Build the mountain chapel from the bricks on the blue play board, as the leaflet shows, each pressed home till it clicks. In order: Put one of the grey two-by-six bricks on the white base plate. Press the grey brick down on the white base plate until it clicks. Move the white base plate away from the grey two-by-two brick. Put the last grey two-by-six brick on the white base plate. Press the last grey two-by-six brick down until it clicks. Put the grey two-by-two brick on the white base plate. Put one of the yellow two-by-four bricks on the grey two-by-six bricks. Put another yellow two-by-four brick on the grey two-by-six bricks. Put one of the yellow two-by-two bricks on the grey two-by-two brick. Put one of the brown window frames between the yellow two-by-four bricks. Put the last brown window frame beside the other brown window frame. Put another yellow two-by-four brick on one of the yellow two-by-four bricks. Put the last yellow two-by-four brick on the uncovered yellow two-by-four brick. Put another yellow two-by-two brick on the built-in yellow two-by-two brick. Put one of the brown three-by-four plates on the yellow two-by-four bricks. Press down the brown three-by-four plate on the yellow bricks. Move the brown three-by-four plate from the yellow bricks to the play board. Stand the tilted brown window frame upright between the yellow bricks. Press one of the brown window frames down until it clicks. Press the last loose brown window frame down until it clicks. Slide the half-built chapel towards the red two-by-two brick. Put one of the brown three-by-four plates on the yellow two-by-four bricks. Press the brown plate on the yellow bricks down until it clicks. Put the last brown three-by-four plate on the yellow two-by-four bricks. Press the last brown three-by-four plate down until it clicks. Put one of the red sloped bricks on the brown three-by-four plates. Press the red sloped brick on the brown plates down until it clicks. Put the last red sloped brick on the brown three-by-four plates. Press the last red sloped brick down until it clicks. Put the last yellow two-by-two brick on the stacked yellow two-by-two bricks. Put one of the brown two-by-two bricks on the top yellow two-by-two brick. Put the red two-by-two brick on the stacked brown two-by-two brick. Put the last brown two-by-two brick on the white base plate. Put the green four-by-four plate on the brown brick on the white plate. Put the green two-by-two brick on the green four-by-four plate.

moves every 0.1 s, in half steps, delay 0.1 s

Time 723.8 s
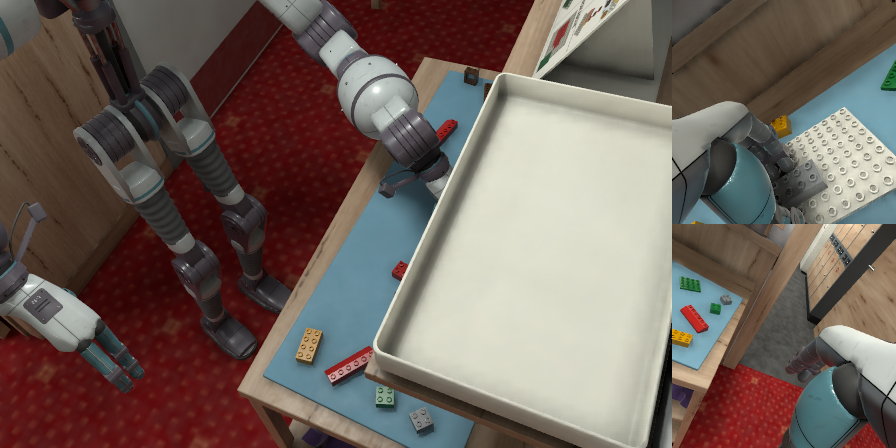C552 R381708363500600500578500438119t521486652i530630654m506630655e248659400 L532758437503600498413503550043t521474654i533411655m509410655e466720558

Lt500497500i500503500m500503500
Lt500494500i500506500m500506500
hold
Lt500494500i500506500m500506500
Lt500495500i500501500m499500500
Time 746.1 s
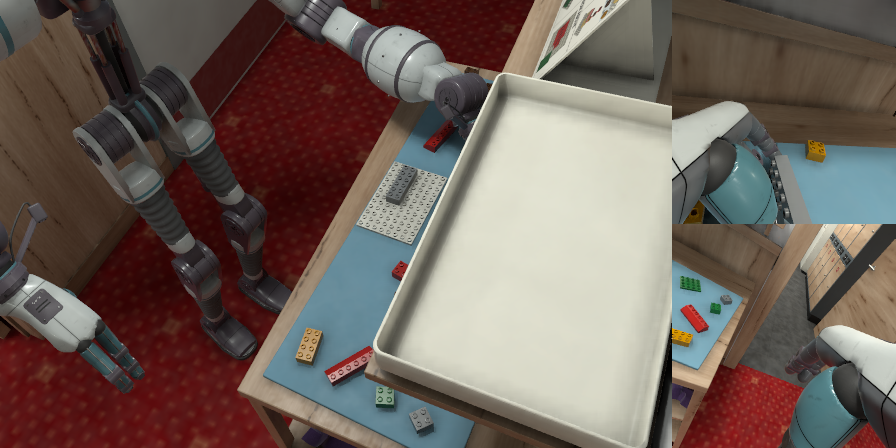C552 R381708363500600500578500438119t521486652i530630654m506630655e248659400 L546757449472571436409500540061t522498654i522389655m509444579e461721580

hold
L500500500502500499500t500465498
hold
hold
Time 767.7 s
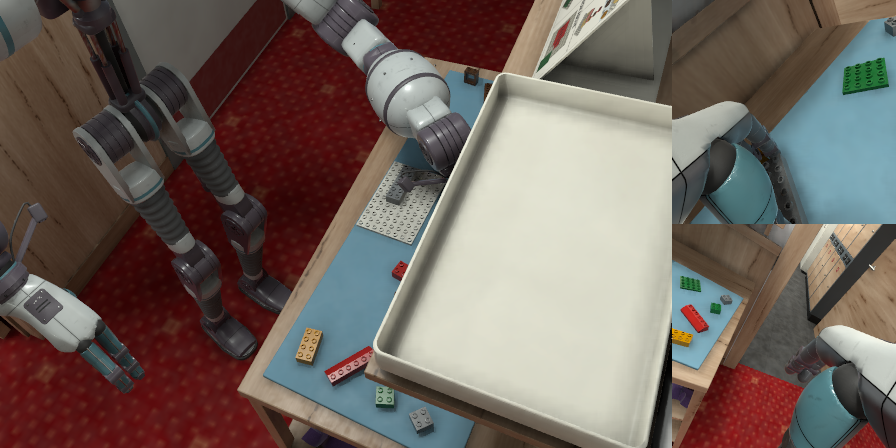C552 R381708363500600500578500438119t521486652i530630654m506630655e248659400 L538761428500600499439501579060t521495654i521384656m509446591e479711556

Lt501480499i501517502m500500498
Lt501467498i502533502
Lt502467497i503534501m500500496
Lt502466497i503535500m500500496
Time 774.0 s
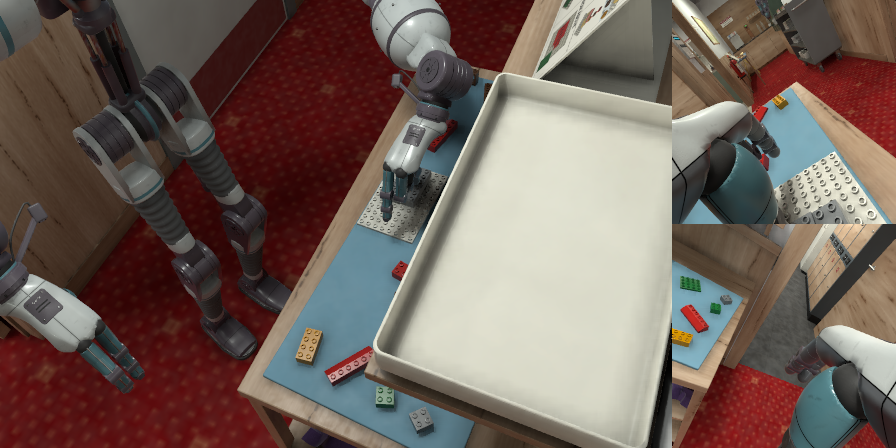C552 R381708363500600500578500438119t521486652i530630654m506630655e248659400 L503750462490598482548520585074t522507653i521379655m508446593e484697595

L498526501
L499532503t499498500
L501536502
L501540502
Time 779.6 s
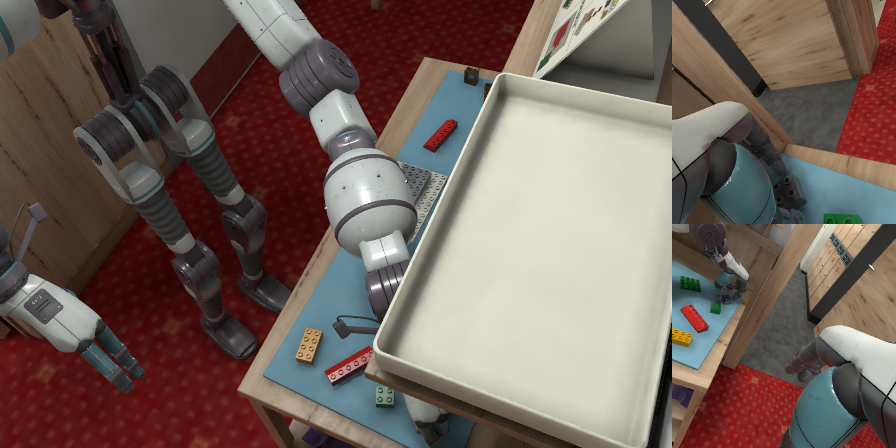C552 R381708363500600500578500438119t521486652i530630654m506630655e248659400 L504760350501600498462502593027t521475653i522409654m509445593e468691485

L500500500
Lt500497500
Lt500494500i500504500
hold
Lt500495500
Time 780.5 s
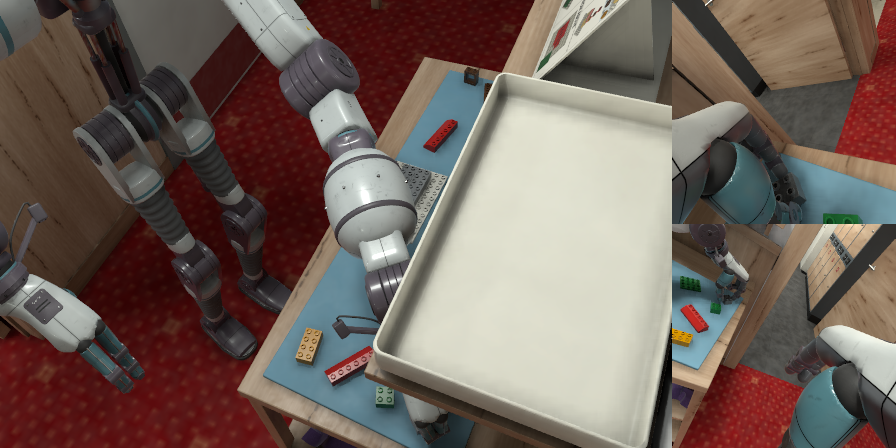C552 R381708363500600500578500438119t521486652i530630654m506630655e248659400 L504760350501600498463502593015t522466653i523416655m509445593e468691485

hold
Lt500497499
Lt501490497i501510497m500500497
Lt501483495i502517495m500501496
L499498503t501482495i502518495
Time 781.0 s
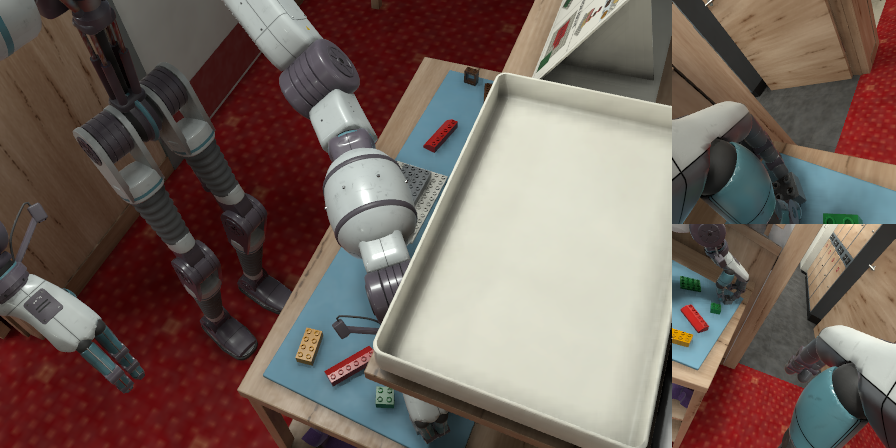C552 R381708363500600500578500438119t521486652i530630654m506630655e248659400 L504760350501600498463502593013t522465653i523417655m509445592e468691485

L498486512498496496500t502482495i503518495m500500496
L498472525498494494500m500500496
L498468551496490495500m500500496
L497466575497486497500m500500496
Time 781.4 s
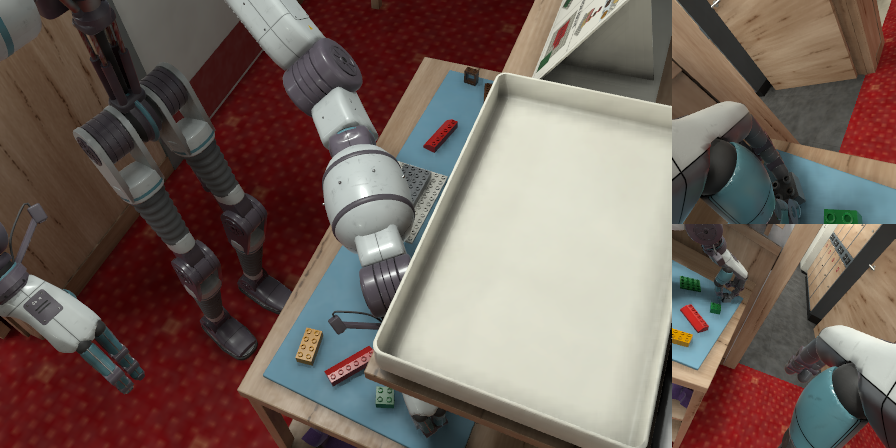C552 R381708363500600500578500438119t521486652i530630654m506630655e248659400 L504756354504600497460505591012t521464653i524418654m509446586e471696494

L496472593500484500500
L497472597501484502500m500500496
L497476601502484504500
L495478602504482505500m500499497e518528588
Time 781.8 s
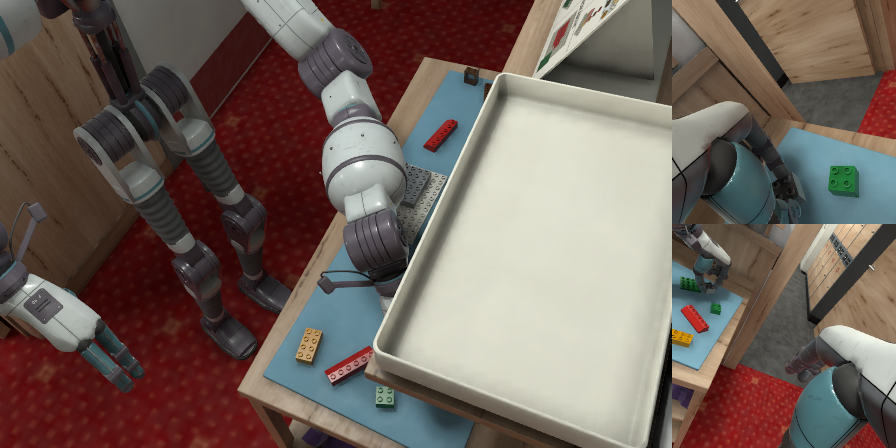C552 R381708363500600500578500438119t521486652i530630654m506630655e248659400 L503750373505600495449507586012t521464653i524418654m509446581e475705515

L496480604504482505500
L498484603504482505500
L498488603503482503500
L498492603503484503500
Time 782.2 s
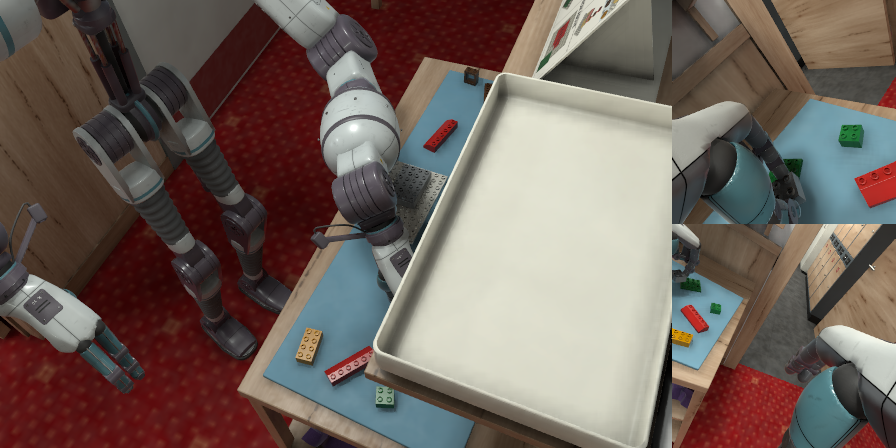C552 R381708363500600500578500438119t521486652i530630654m506630655e248659400 L502746393503600497439505579012t521464653i524418654m509445579e477709530

L497496606503484503500
L497500606503482503500e498510588
L497504606503482503500
L497508606503482501500
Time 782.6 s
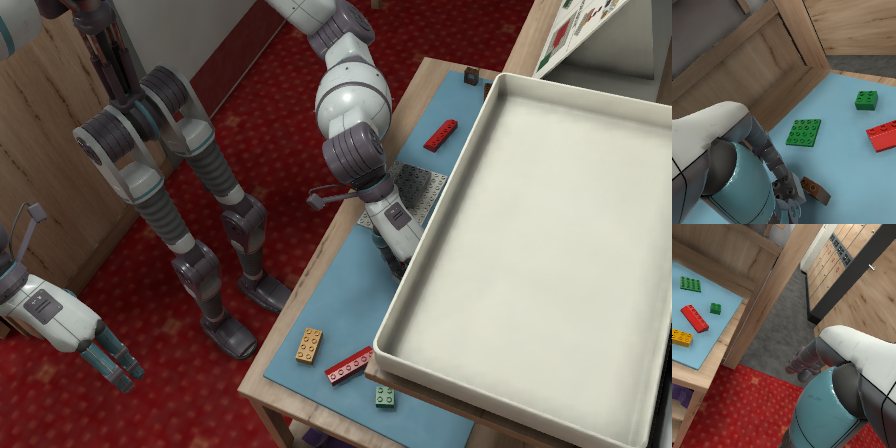C552 R381708363500600500578500438119t521486652i530630654m506630655e248659400 L501745418502600497428503570012t521464653i524418654m509445579e476714554

L496514604503482501500
L496514604503482501500
L496516604503484501500e486498591
L498520603503484501500e486494591
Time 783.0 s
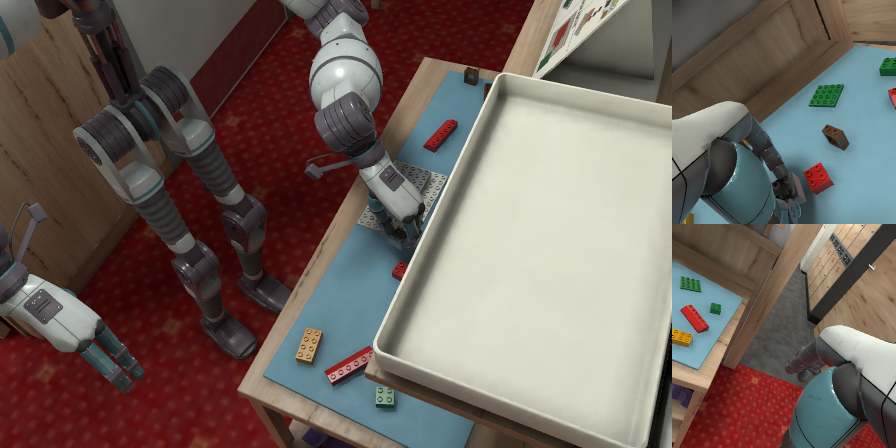C552 R381708363500600500578500438119t521486652i530630654m506630655e248659400 L500747441502600498420503560012t521464653i524418654m509445579e472715574

L498524592503484501500t504482495m500499499e482494579
L498524577503484501500e480494565
L498524553502488499500
L500524530502492499500
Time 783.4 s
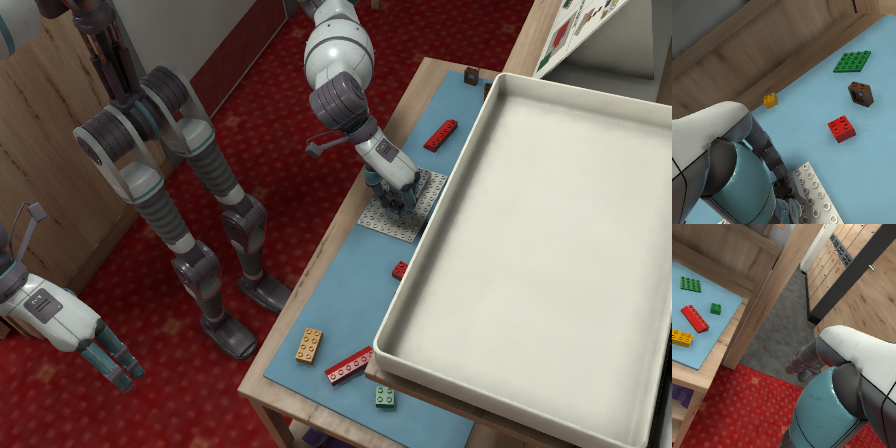C552 R381708363500600500578500438119t521486652i530630654m506630655e248659400 L500751458502600498414502551013t522464653i524418654m509444579e469714587

L501516513
hold
L500502500
hold
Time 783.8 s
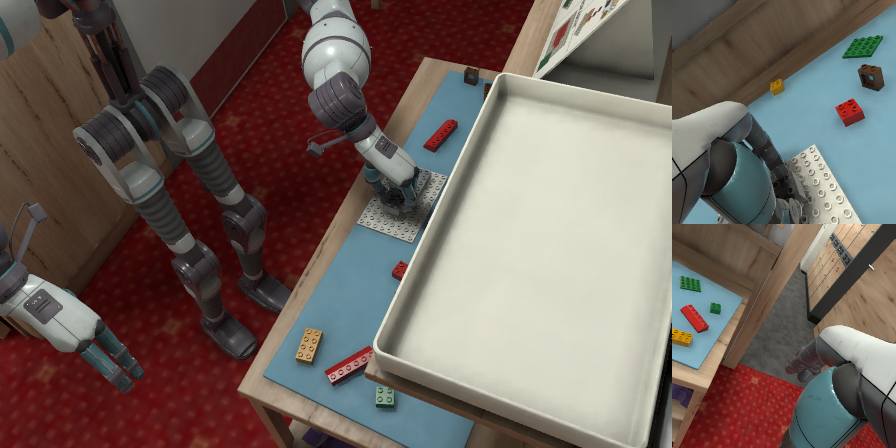C552 R381708363500600500578500438119t521486652i530630654m506630655e248659400 L500754462502600499413502548013t523464653i524418654m509444578e467714590

L498500501500498500500
L500504504
L500510506
L503512507501500497500
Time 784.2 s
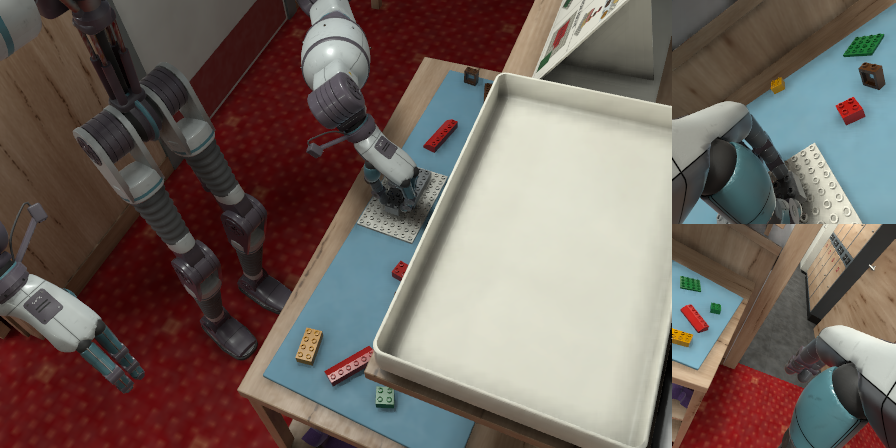C552 R381708363500600500578500438119t521486652i530630654m506630655e248659400 L500755463502600499412502548013t523464653i524418654m509444578e466714591

L503512507501498497500
L502510506
L502508504
L501506502
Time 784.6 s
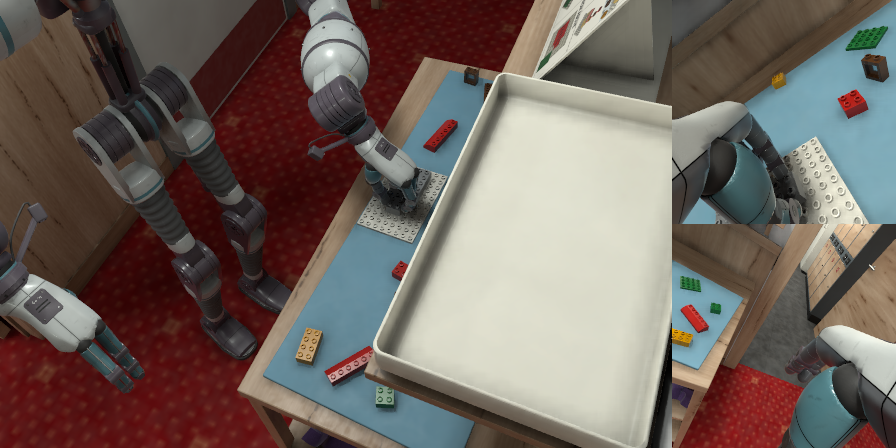C552 R381708363500600500578500438119t521486652i530630654m506630655e248659400 L500757464503600500412503547013t523464653i524418654m509444578e465714592

L500508500
hold
hold
L499510503498502501500
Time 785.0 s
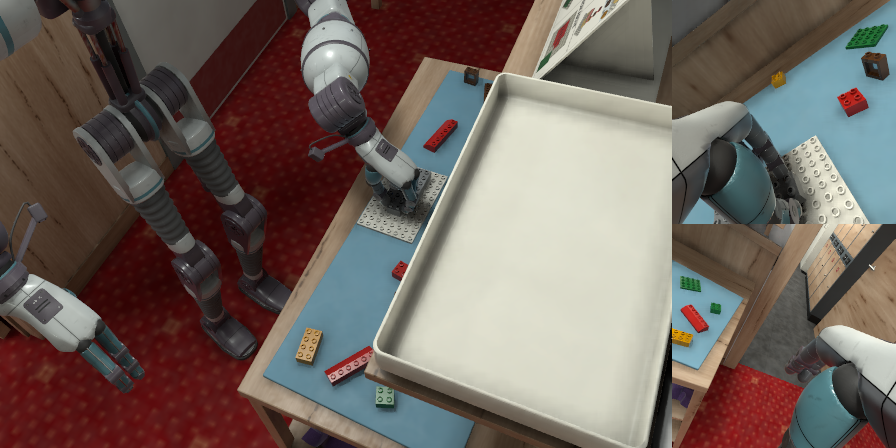C552 R381708363500600500578500438119t521486652i530630654m506630655e248659400 L500758464503600500412503547013t523464653i524418654m509444578e465714592

L499516503
L499522503498500501500
L500524500
L500524500500500500500t501482495
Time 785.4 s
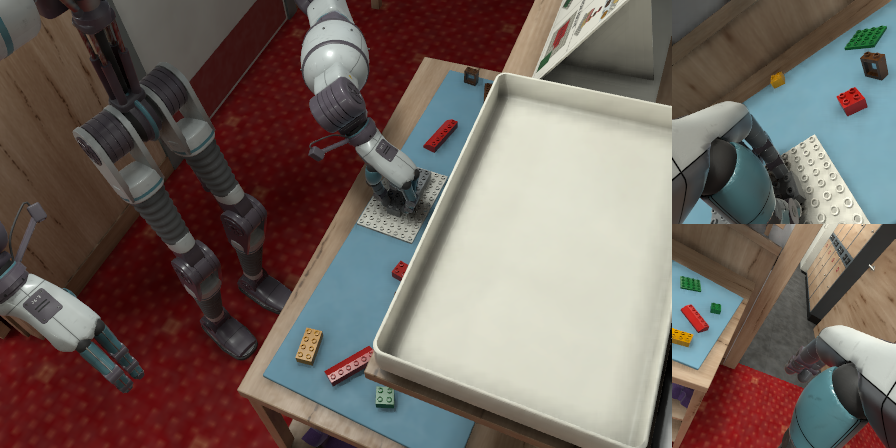C552 R381708363500600500578500438119t521486652i530630654m506630655e248659400 L500759464503600498412504547013t522464653i523418654m509444578e464714593

L500522500
L501518502
L501514502
L501510502
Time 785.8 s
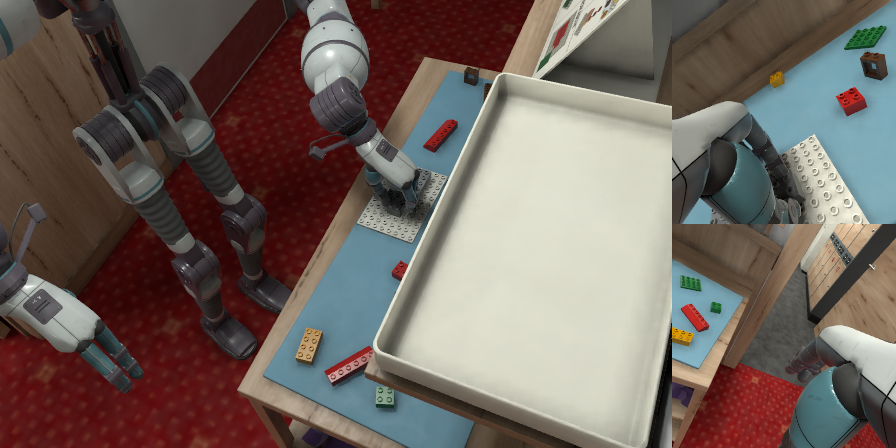C552 R381709363500600500578500438119t521486652i530630654m506630655e248659400 L500759464503600498412503547013t522464652i523418654m509444578e465714593

L501506502
hold
hold
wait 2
L500502500t501491498i501509498
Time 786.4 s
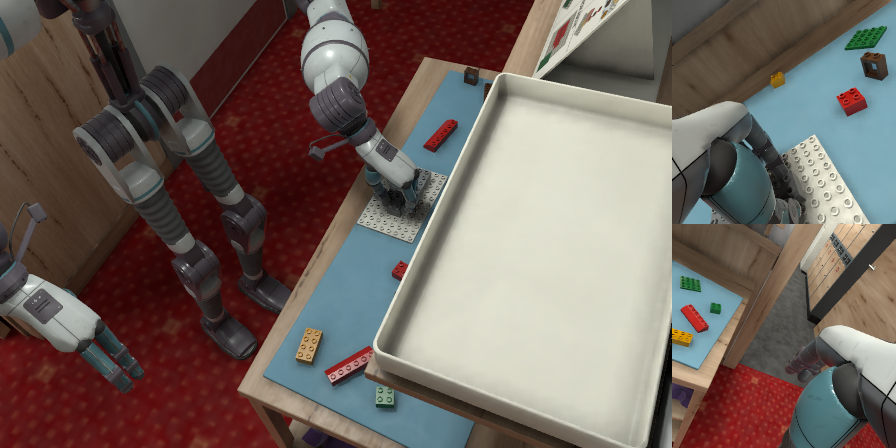C552 R381708363500600500578500438119t521486652i530630654m506630655e248659400 L500759464503600498412504547013t522464653i523418654m509444578e464714593

L500498500t499500500i500501500
L501496502t500501500i500499500
L501494502
L500494500t500500499i500499500
L500490500t500501500
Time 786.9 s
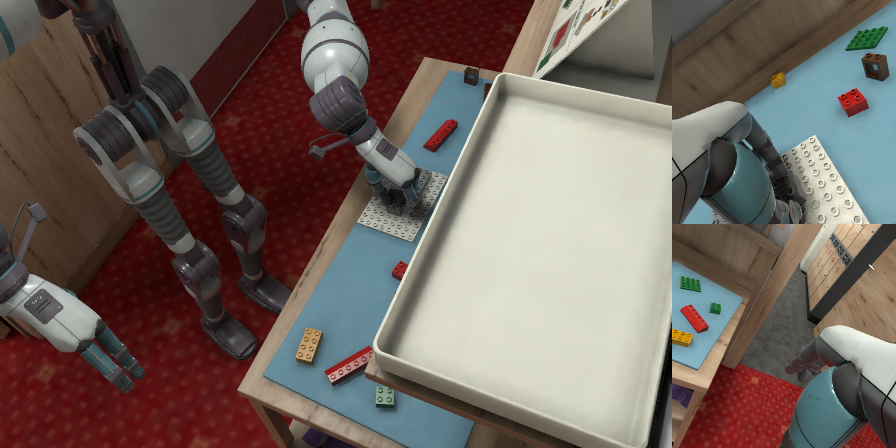C552 R381708363500600500578500438119t521486652i530630654m506630655e248659400 L500758464503600498412504547016t522466653i523416654m509444578e465714593

L503476503t500505500i499495500m500500501e514490503
L509464507500502500500t500510501i499491500m500501506e521482509
L531460522500504500500t500513500i499488500m500500507e526470521
L555464538501504502500t500513500i499488500m500500507e533458538
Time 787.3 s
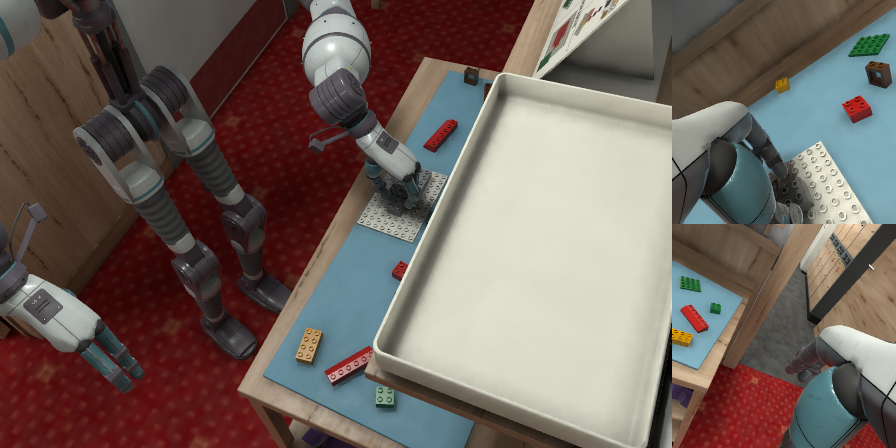C552 R381708363500600500578500438119t521486652i530630654m506630655e248659400 L501753465504600498412504548023t522471653i523411655m509444580e467712594

L570478548501506502500t499512500i499488500m500500507
L580492555501508502500t500512500i500489500m500501506
L585500557501508502500i500493500m500501505
L586506559500506500500i500497500
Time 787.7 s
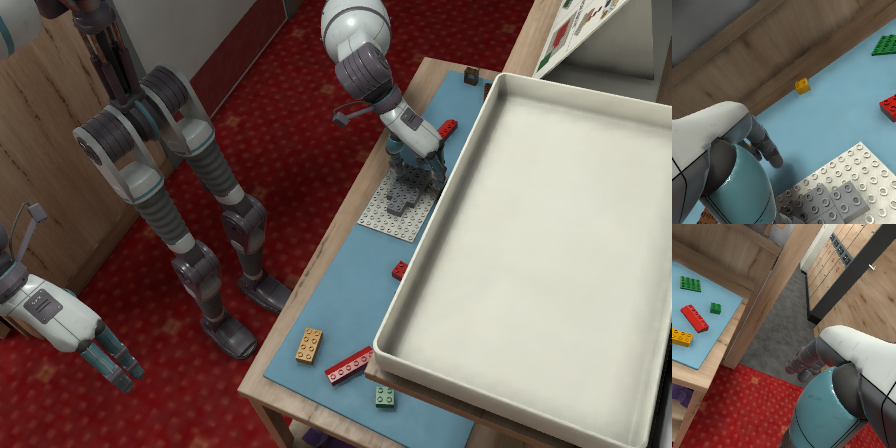C552 R381708363500600500578500438119t521486652i530630654m506630655e248659400 L515748474503600499415503552046t521486653i521396655m509445590e474703603

L583508558500506500500
L585508557498508501500e521444545
L587506557498508501500e523444538
L587506557500506500500e520450531
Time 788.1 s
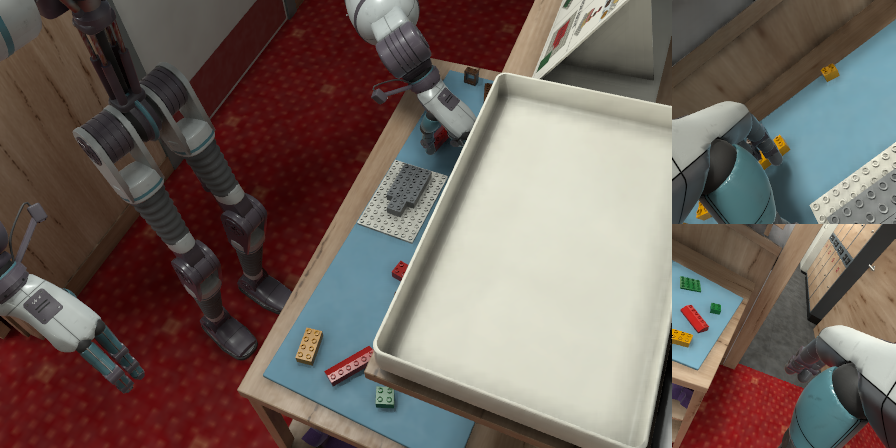C552 R381708363500600500578500438119t521486652i530630654m506630655e248659400 L534749487502600499418503557051t522491653i521393655m509445592e478691614

L587506557500506500500
L585506557500506500500
L584506556500506500500
L586504555500506500500
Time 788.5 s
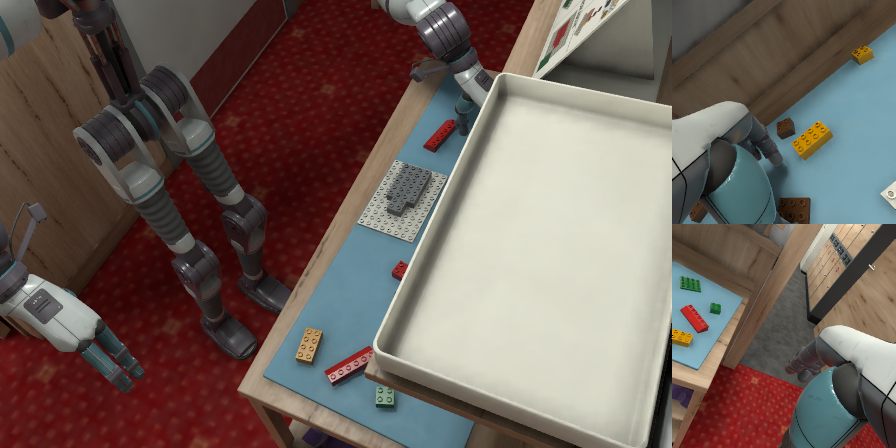C552 R381708363500600500578500438119t521486652i530630654m506630655e248659400 L555750501502600499421502561051t522491653i521393655m509445592e483679620

L583504552500506500500
L577504548500506500500
L562506539500506500500
L546506531
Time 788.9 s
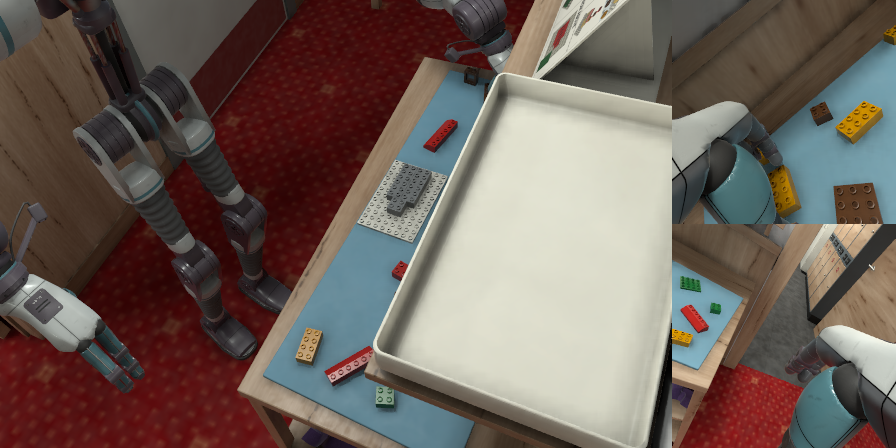C552 R381708363500600500578500438119t521486652i530630654m506630655e248659400 L570751510501600499424502565051t522491653i521393655m509445592e486675620

L524504516
L507502506500500500500
hold
hold
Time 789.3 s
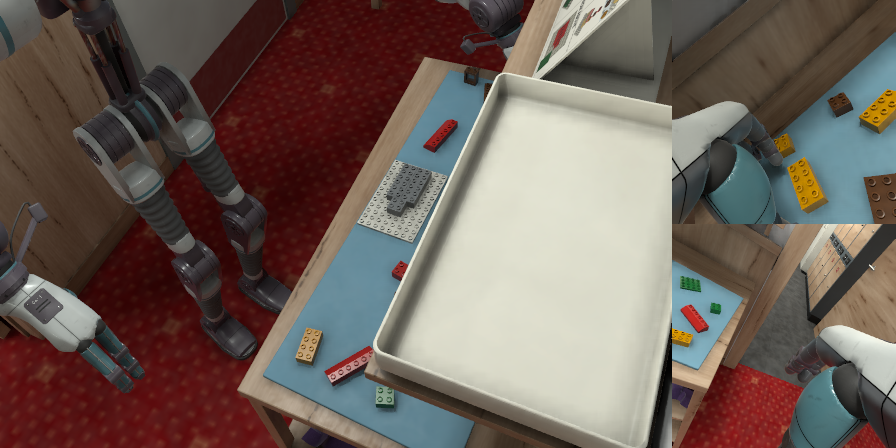C552 R381708363500600500578500438119t521486652i530630654m506630655e248659400 L576752514501600499425501566051t522491653i521393655m509445592e487674620

L500508485
L501516471500498500500
L501526467
L502530473
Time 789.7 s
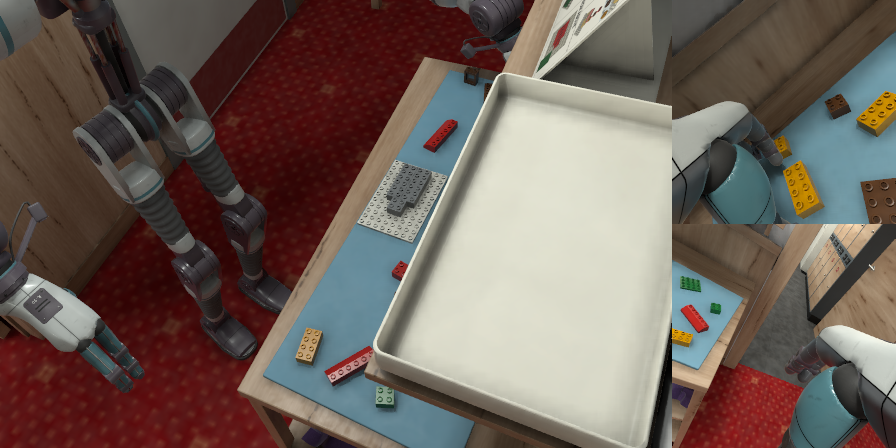C552 R381708363500600500578500438119t521486652i530630654m506630655e248659400 L576754511501600499424501565051t522491653i521393655m509445592e487678616

L501532487
L501526497
L501514502
hold
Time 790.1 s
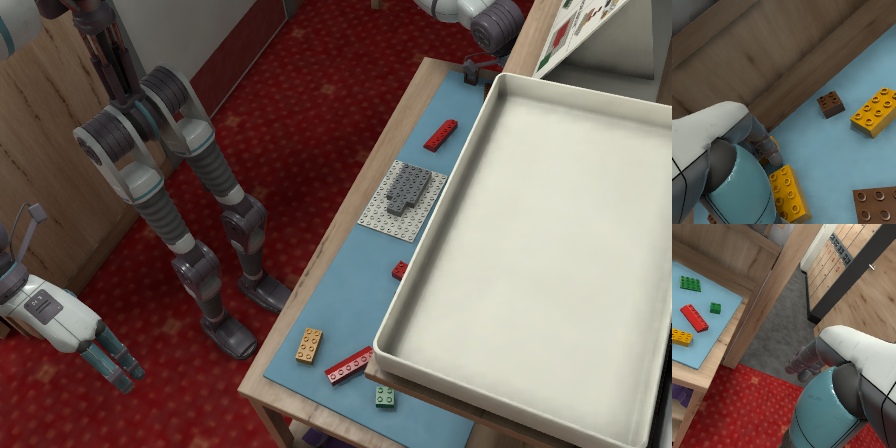C552 R381708363500600500578500438119t521486652i530630654m506630655e248659400 L577760508501600499424501565051t522491653i521393655m509445592e487681613

L499502498
hold
hold
hold
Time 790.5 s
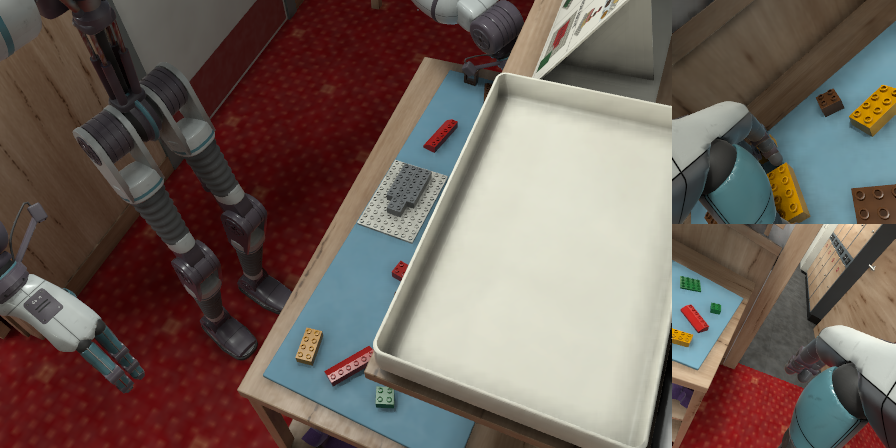C552 R381708363500600500578500438119t521486652i530630654m506630655e248659400 L577761508501600499424501565051t522491653i521393655m509445592e487681613

Lt500495500i500504500
Lt500493500i500505500
Li500505500
Lt500495500i500505500
Lt500496500i500505500
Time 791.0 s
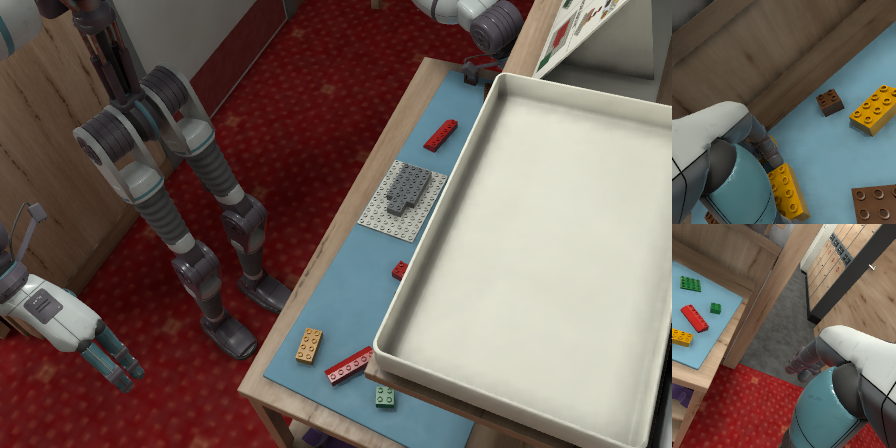C552 R381708363500600500578500438119t521486652i530630654m506630655e248659400 L577760508501600499424501565043t522485653i522398655m509445592e487681613

Lt500496500i500505500
Lt500501500i500501500
Lt500492499i501509499m500500499
Lt501481498i502519498m500501496
Lt502472495i503526495
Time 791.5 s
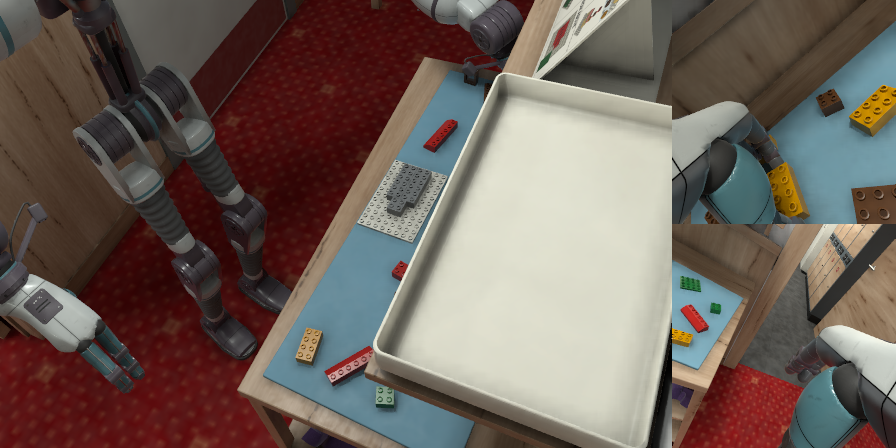C552 R381708363500600500578500438119t521486652i530630654m506630655e248659400 L577760508501600499424501565037t521482653i522403654m509446591e487681613

L495492498500498500500m500500496
L485476495500496500500t502471495i504527495m500500496
L467466488500496500500t502472495m500500496
L441468479500494500500m500500496
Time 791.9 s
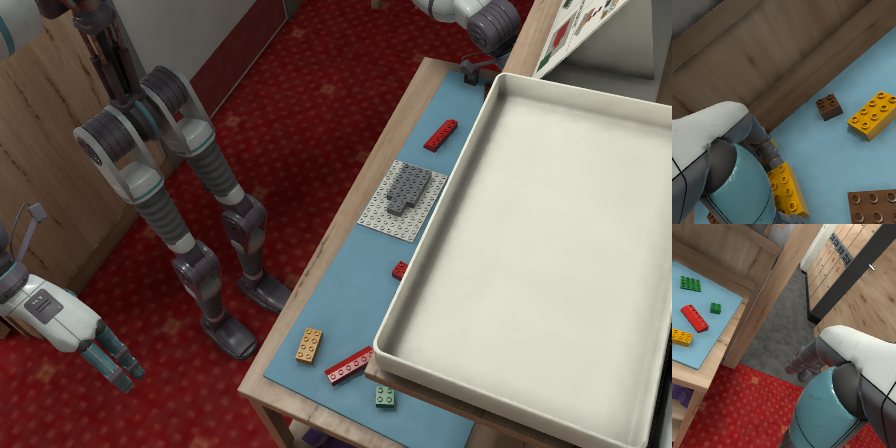C552 R382708363500600500578500438119t521486652i530630654m506630655e248659400 L574757507501600499423502564036t521481653i522403654m509446586e486681614

L418476472500492500500
L406482468500492500500m500500496e483506516
L403484465501492502500e483512511
L403486465501492502500e482520503
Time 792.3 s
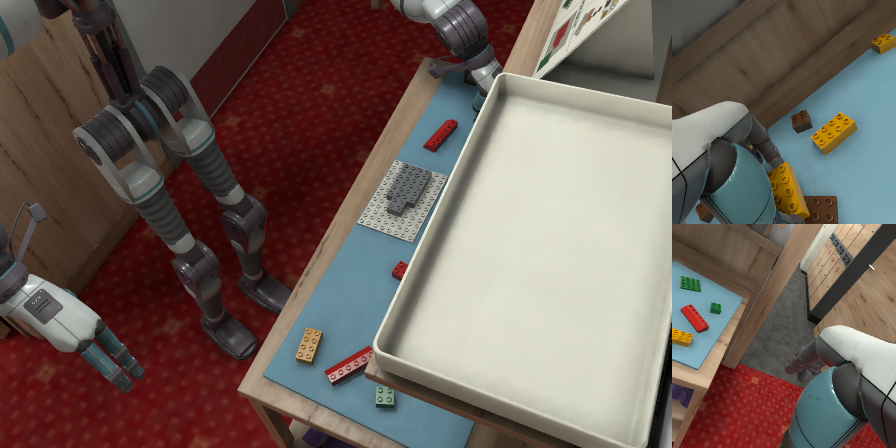C552 R381708363500600500578500438119t521486652i530630654m506630655e248659400 L557752501502600499419502559036t521481653i522403654m509446582e483681618

L402490463501492502500m500499498e480526498
L402488463502492499500e480530493
L400490464503492501500
L400494464501492502500
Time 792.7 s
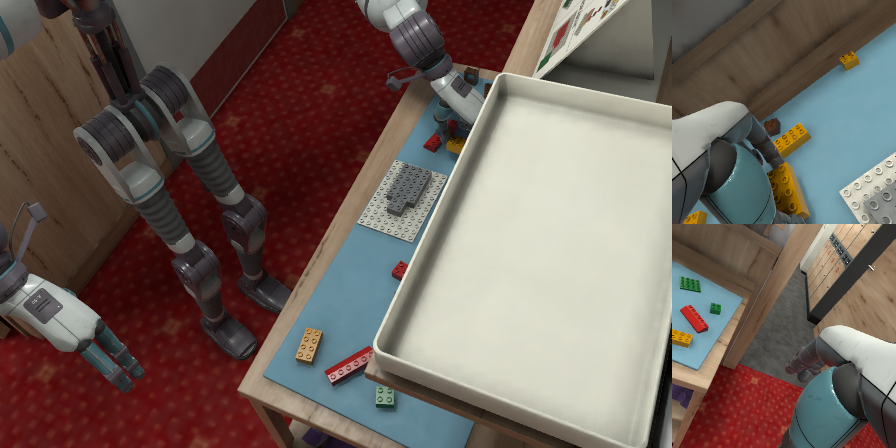C552 R381708363500600500578500438119t521486652i530630654m506630655e248659400 L535750493502600499416502554036t521481653i522403654m509445579e479686619

L409490465500492500500
L416498470501492502500
L435504475501494502500
L455510482502496499500
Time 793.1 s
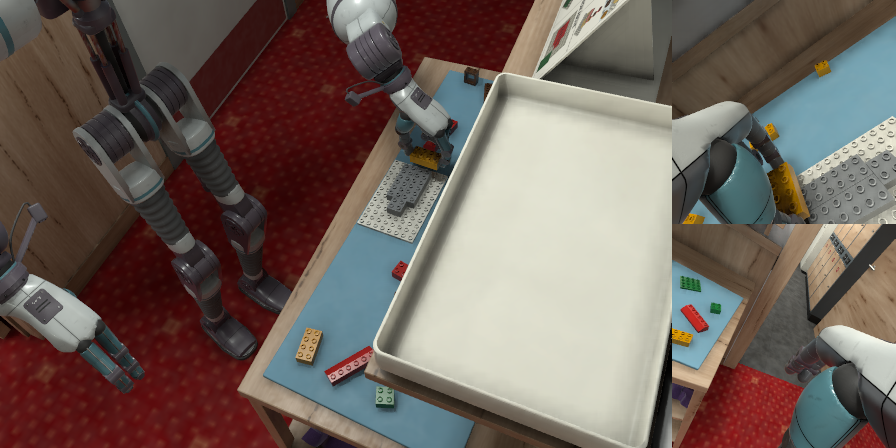C552 R381708363500600500578500438119t521486652i530630654m506630655e248659400 L515748486501600499412502548036t521481653i522403654m509445579e472697614

L476512490502498499500
L490508496
hold
hold
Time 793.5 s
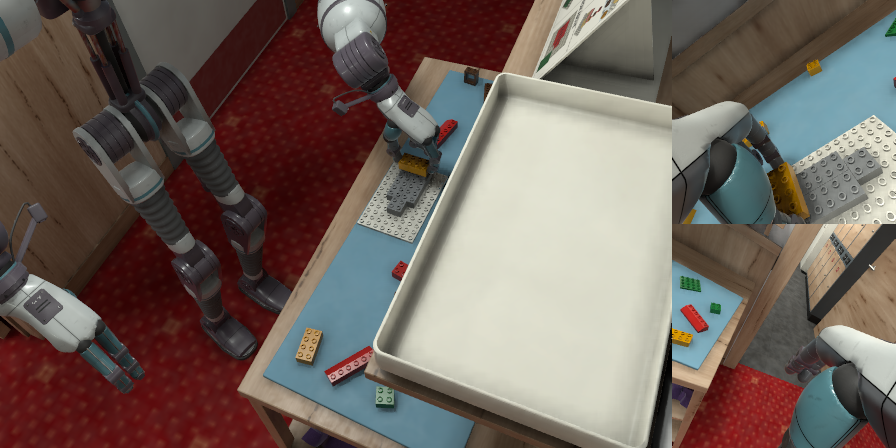C552 R381708363500600500578500438119t521486652i530630654m506630655e248659400 L512750484502600500412502547036t521481653i522403654m509445579e470700612

hold
L501504502501498502500
L501508502
L501510502
L501510502498498501500t504472495i503527495m500499499
